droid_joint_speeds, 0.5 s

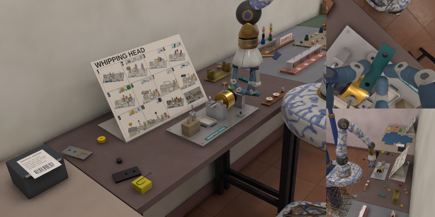R joints -71 7 -37 136 8 39 -75, 301 175 111, -1 1 -100, -21 98 1, 16, tips 0 -24 147, 11 7 144, -9 7 145. Torso joints 502. Base. Camera -257 1056 581, 66 -60 -45, -70 -71 -9

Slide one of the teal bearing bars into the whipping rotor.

[0.31, 0.28, -0.19, -0.30, 0.29, 0.13, -0.33, 0.99, 0.000, 0.000, 0.000, 0.000, 0.000, 0.000, 0.000, 0.000, 0.000, 0.000, 0.000, 0.000, 0.000]
